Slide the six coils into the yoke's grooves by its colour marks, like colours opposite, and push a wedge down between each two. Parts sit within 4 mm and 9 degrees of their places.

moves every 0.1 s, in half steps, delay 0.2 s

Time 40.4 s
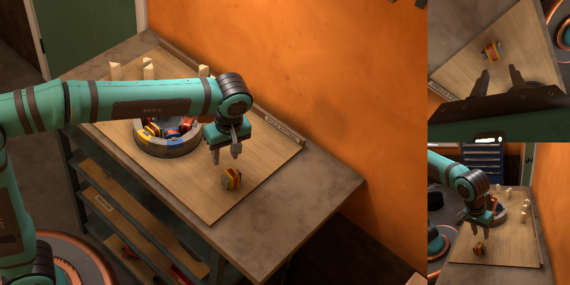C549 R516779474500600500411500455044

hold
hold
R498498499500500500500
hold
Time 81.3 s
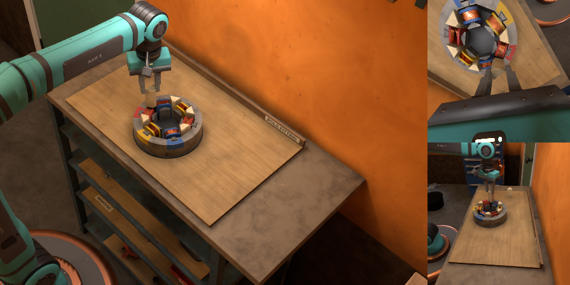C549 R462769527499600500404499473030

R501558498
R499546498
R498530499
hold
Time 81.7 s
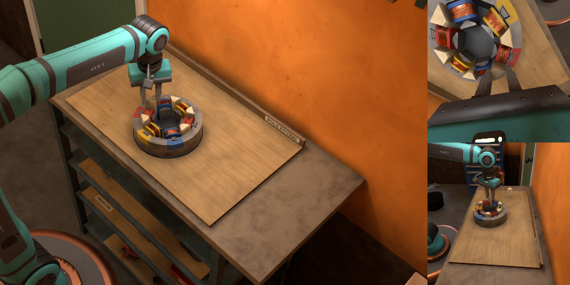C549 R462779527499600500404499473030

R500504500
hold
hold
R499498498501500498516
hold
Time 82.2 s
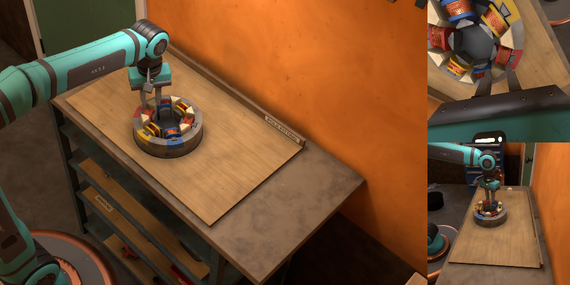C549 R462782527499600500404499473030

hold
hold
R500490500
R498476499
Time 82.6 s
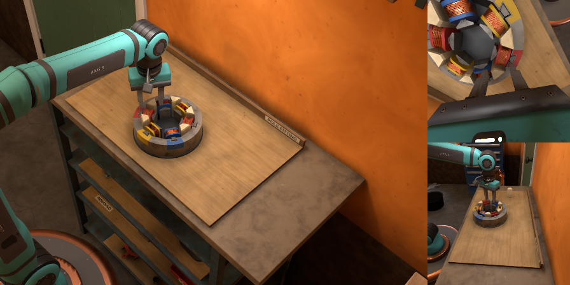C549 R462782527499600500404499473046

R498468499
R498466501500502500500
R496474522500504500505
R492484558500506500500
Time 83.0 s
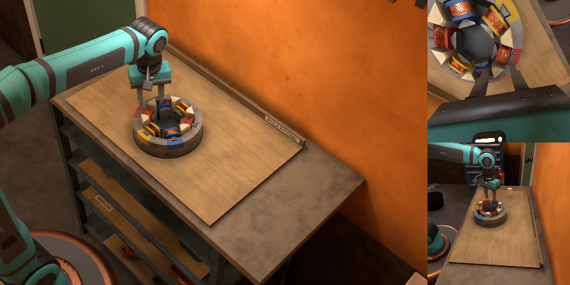C549 R462779527500600500404500473046

R486492598500508500500
R480498631500510500500
R477498651500510500500
R476498657500510500500
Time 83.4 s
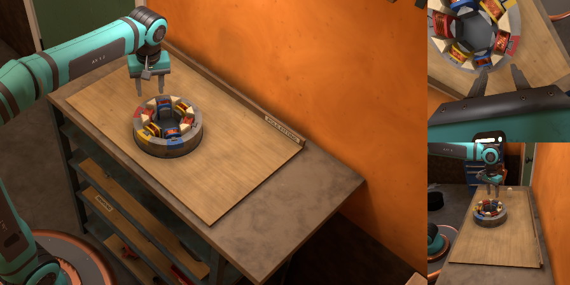C549 R461776535500600500403500476051

R478498644500508500500
R482498623502508500500
R486498589
R491496555
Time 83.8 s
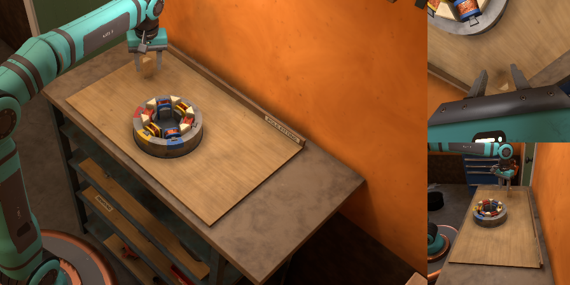C549 R458776561500600499402500482051

R496496526
R499496508500500498500
hold
hold
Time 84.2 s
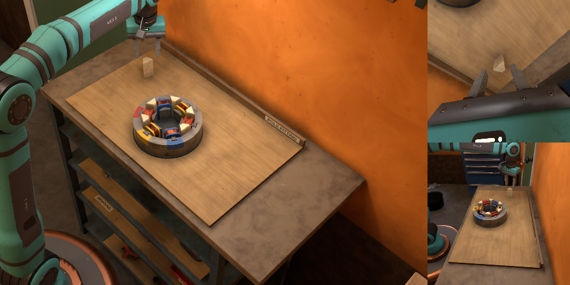C549 R456776574500600500401500484051

R498498498
hold
R498500498
R498510498
R498522498500502500500
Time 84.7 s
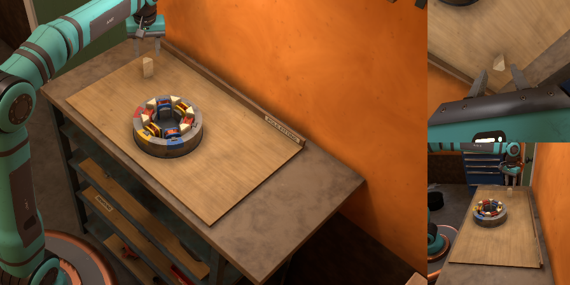C549 R456776574500600500401500484051

R501530496
R501528496
R501522496
R498512498
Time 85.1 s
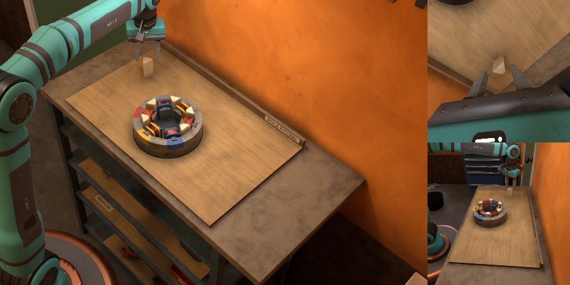C549 R456780574500600500401500485051

hold
R498500498502500500460
R500498498502500500460
R500498498500500500460
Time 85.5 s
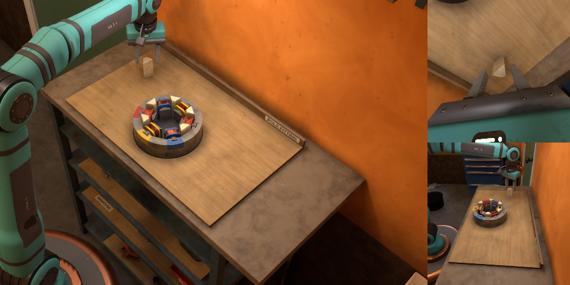C549 R456783574500600500401500485050

hold
R498494498
R499484496
R500468490502502500500
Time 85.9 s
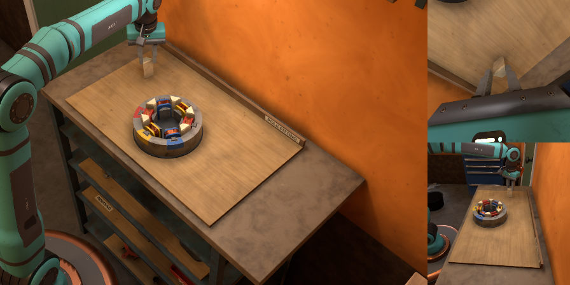C549 R456783574500600500401500485030

R508434461502510500500
R515404425500522500500
R524388382500536500500
R528392354500548500500
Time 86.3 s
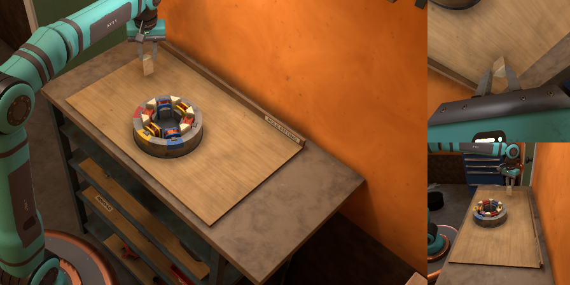C549 R457776571500600500401500488030

R531422339500556500500
R532454333498560500500
R534482333498560500500
R534494333498560498500
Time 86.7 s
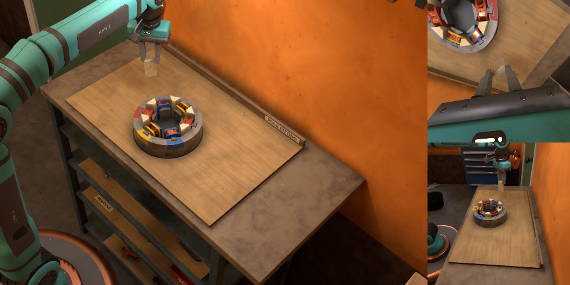C549 R462760547500600501401500517030

R533498335499558498500
R532502340499556498500
R527516360499550498500
R523530386497542499500
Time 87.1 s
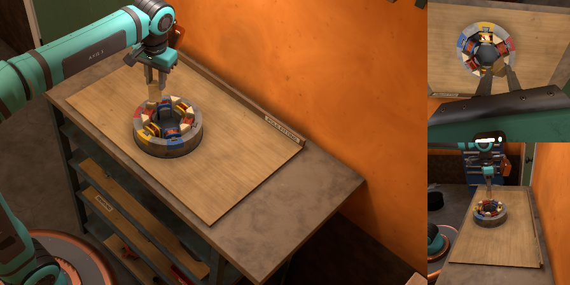C549 R468759519500600501413499550030

R516536424497528500500
R508530454497516500500
R502518479
hold
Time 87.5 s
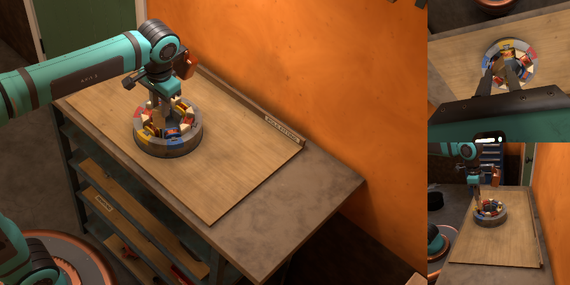C549 R471763500500600500427500568030

hold
hold
R499504499503502500500
R497510500504502499500
R497520500
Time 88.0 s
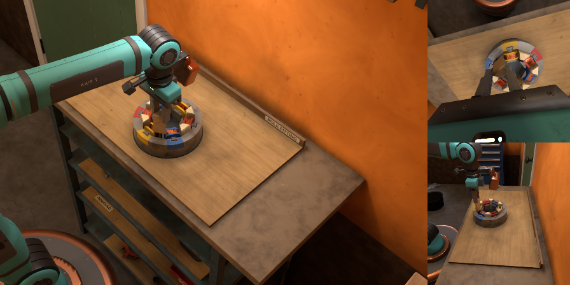C549 R472765499500600500428500570030

R497528500
R499542499
R499556499
R499560499
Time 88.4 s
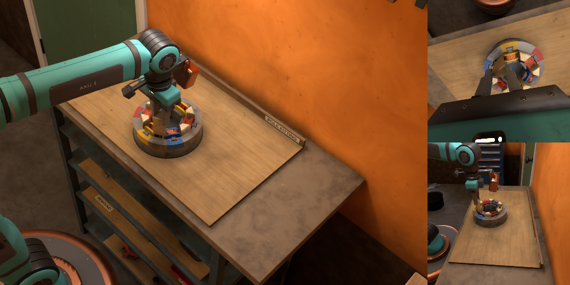C549 R471768499500600501429499570030

R499562499
R500552500
R499538499
hold
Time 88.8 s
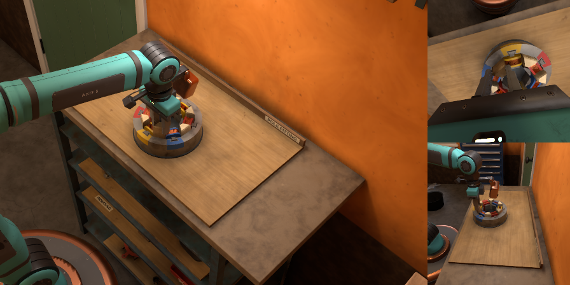C549 R471778499500600501429499570030

R499506499
R499500499
hold
hold
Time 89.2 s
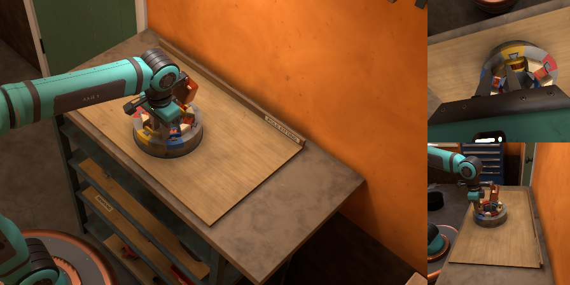C549 R471782499500600501429499570030

R500500500500500500516
hold
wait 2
R499492499
R499480499
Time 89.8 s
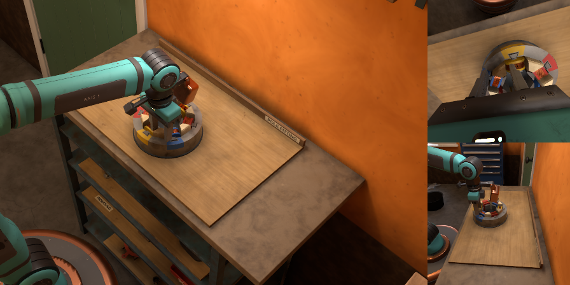C549 R471782499500600501429499570045

R497454500
R499420501
R505394523500500500540
R516382554500500500540
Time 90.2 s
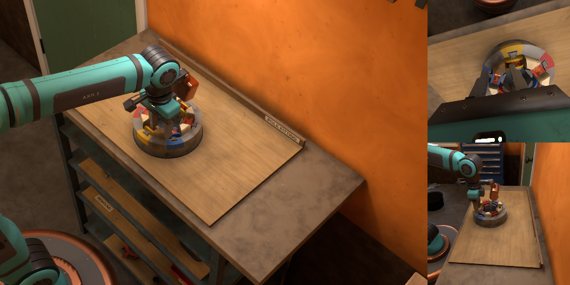C549 R471778499500600501429499570046

R526396581499500501540
R529424595497500500535
R525454582
R515478558
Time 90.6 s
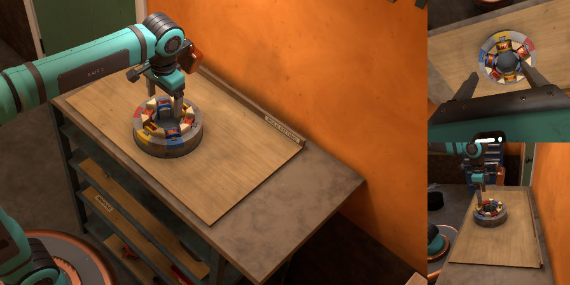C549 R475759508500600501429500570104

R507492530
hold
R500498503
hold
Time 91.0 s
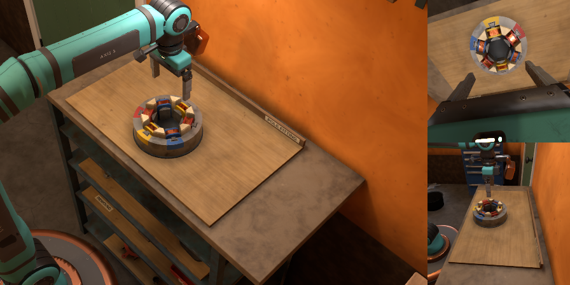C549 R477755518501600500429500570110

hold
hold
hold
hold
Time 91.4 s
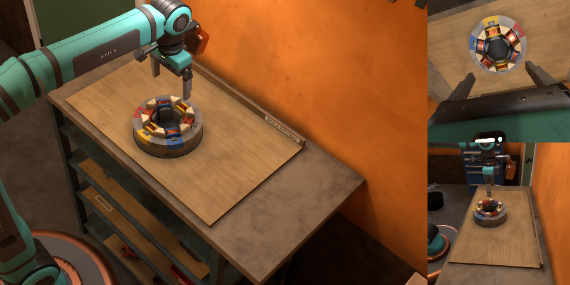C549 R477755518501600500429500570110

hold
hold
hold
hold
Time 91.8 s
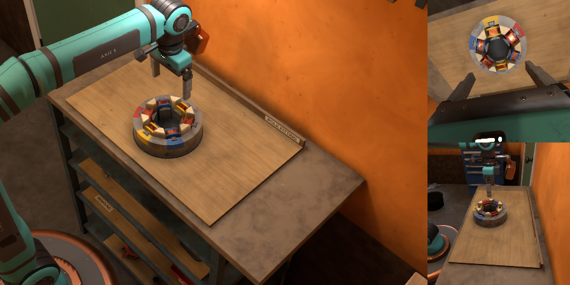C549 R477755518501600500429500570110

done
